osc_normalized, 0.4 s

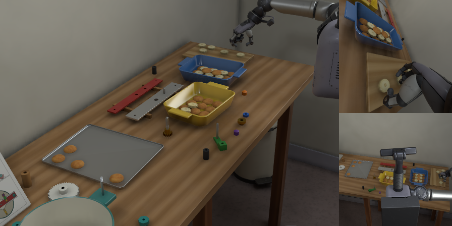R 426 -458 56, 0 0 -100, 91 41 0, 22, tips 14 15 90, 14 63 92, 6 36 62, -8 34 55. Base. Camera 131 1431 822, 27 -83 -49, -95 -30 -3

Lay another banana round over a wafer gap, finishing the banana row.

[0.003, -0.002, -0.015, 0.005, -0.001, -0.011, 0.43, -0.001, -0.007, 0.000, -0.003, 0.017, 0.000, 0.000, 0.000, 0.000, 0.000, 0.000, 0.000, 0.000, 0.000, 0.000]
